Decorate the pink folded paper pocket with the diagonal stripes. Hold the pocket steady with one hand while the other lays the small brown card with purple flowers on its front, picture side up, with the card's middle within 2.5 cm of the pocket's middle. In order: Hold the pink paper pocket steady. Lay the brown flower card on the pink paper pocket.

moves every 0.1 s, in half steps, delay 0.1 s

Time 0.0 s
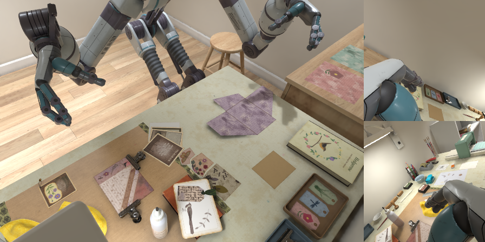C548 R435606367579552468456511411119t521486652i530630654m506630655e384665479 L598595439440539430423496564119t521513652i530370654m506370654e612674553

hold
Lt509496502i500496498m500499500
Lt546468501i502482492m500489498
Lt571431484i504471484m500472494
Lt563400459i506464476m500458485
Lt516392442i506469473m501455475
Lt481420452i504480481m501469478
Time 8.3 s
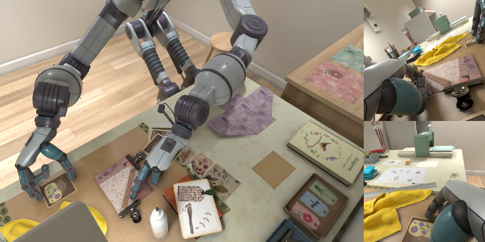C548 R410655329537581455423500436045t523513654i522602655m508555593e381660473 L480664336477593472542536583000t545404617i540363649m508450580e569612466

Rt498509500i500488500
R501508498t498509500i500489500 Li500504502
Rt499500500i500497500
R501508498t499504499i500494499m500500497
Rt499505499i500493499m500499496
R501506498
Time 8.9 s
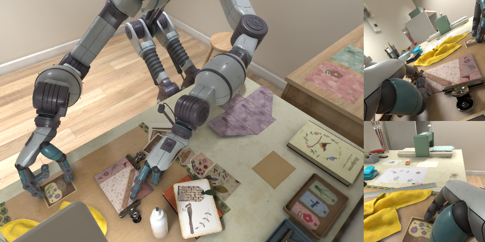C548 R410655329537581455423500436037t523518654i522597655m508555591e381660473 L480664336477593472542536583000t545404617i540364650m508450580e569612466

Rm500500496
Rm500500496
hold
Ri501493499m500500496
R500498500 Li500504501
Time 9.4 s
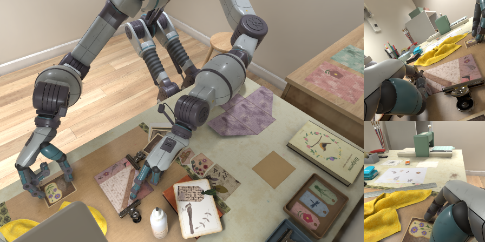C548 R410655329537581455423500436037t522518653i521597655m508554586e381660473 L480664336477593472542536583000t545404617i540364650m508450580e569612466

R500486500m500500496
R505464498m500500496
R516444499
R542446501m500501498
R574462504e503486463
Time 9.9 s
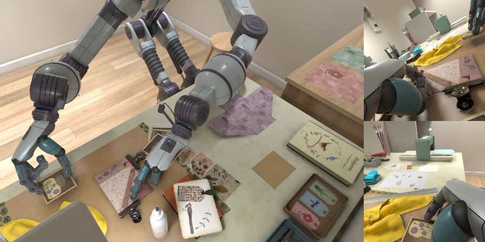C548 R412646329537581455423500436037t522518653i522596655m508554580e381658469 L480664336477593472542536583000t545404617i540364650m508450580e569612466

R596480506e509490464 Le499494497
R604492508e516494463
R605498509e521496463
R604502508e524498461
R591512506501498498500e523502467
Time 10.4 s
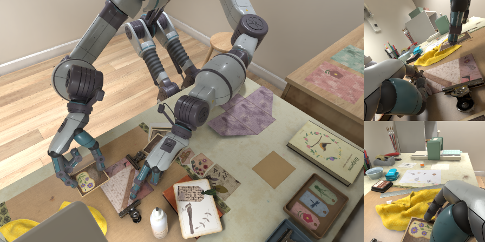C548 R438643331537581455423500436038t522518653i522596655m508555579e384656460 L480664336477593472542536583000t545404617i540364650m508450580e569611466

R572530505e522510484
R546540503e516516499 L500504500
R521540502e509514509
R506528501
R500512500
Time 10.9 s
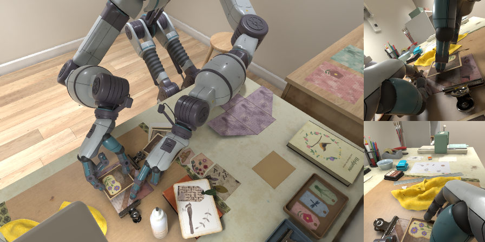C548 R452651332538582456423501436038t522518653i522596655m508555579e389658456 L480664336477593472542536583000t545404617i540364649m508450580e569611466

hold
hold
R500502500
L500504500
hold
hold
R501502498
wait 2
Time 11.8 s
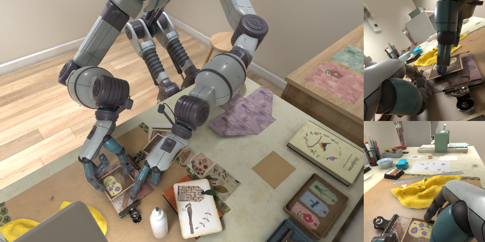C548 R452652332538581456424501435038t522518653i522596655m508555579e389659457 L480664336477593472542536583000t545404617i540364649m508450580e569611466

R498500499500502500500
R496504498499508502500
R495510497497514501500
R497512496497510501500 Li499504502
R499510497
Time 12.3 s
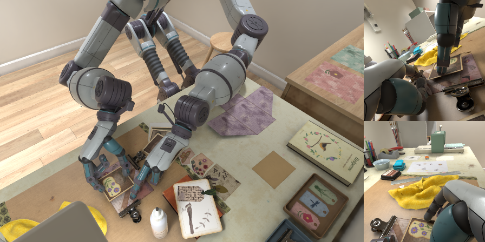C548 R451653332535581453420500440038t522518653i522596655m508555579e391660456 L480664336477593472542536583000t545404617i540364649m508450580e569611466

hold
R500504500
hold
hold
hold
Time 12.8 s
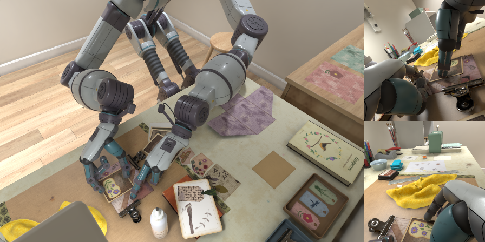C548 R451654332534581452419499441038t522518653i522596655m508555579e391660457 L480664336477593472542536583000t545404617i540364650m508450580e570611466

Rt500505499i500495499
Rt500502500i500499500m500500505 Li500504501
Rt500498500i500504500m500499511
Rt500497500i500505500m500501510
Ri500506500m500501508
Ri500503500m500500505
Rm500499503
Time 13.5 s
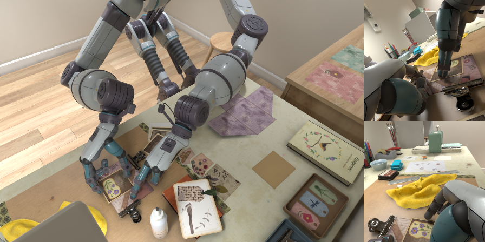C548 R451654332534581452419499441042t521515653i522601655m508555590e391660457 L480664336477593472542536583000t545404617i540364650m508450580e570611466

hold
R500500500
R500496500
R500490500
R498482499
R496468500 L501502498
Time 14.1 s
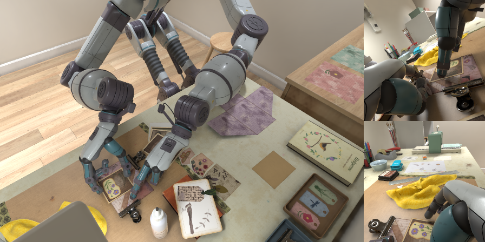C548 R451653332534581452419499441043t522514653i522602655m508554593e391660456 L480664336477593472542536583000t545404617i540364650m508450580e570611466

R492450503e492478480 L501500498
R479440510e485474486 L502492501
R461438516e479480498 L501480503i499503501
R449442521e478486507 L505462507
R448450523e480490512 L512446520i500498499
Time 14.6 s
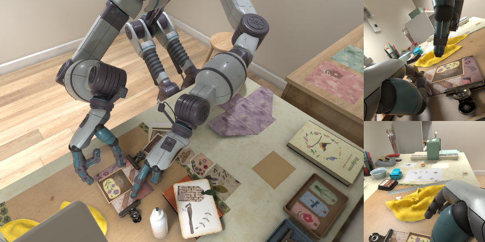C548 R446640334534581452419499441043t522514653i522602655m508554593e388656454 L480662336477593472542536583000t545404617i540367651m508450580e570610466

R456462520e485492512 L525440535i500497499
R468474515 L535446551
R480486508502502501500 L535458554502502501500
R492496503 L529468544e559486521
L519482530e537486515
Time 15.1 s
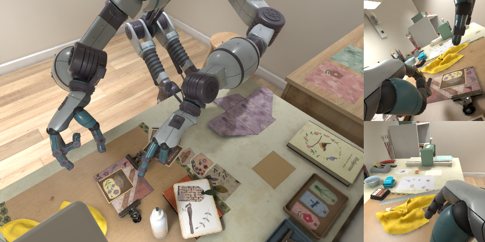C548 R436630338534581452419499441043t522514653i522602655m508554593e384654457 L487648346477593472542536583000t545404617i540365650m508450580e586605469

L507494513
L501500503502500501500
hold
hold
L500500500
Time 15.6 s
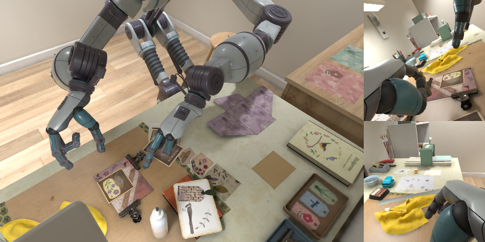C548 R436630338534581453419499441043t522514653i522602655m508554593e384654457 L490646350477593472542535584000t545404617i540365650m508450580e591604471

hold
R499498502
hold
hold
hold
hold
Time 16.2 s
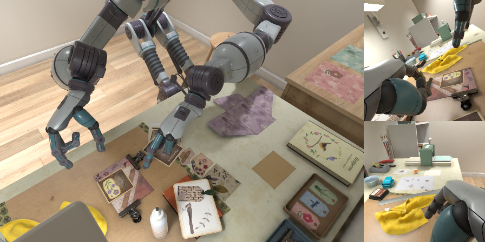C548 R436630339534581453419499441043t522514653i522602655m508554593e384654457 L490645350477593472542535584000t545404617i540365650m508450580e591604471

hold
hold
hold
hold
hold
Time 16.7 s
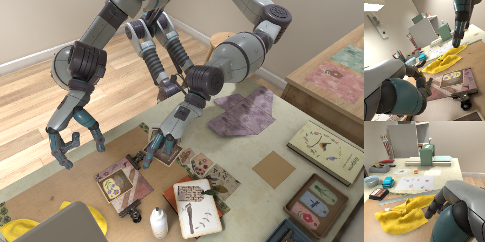C548 R436630339534581453419499441043t522514653i522602655m508554593e384654457 L490646350477593472542535584000t545404617i540365650m508450580e591604471

done
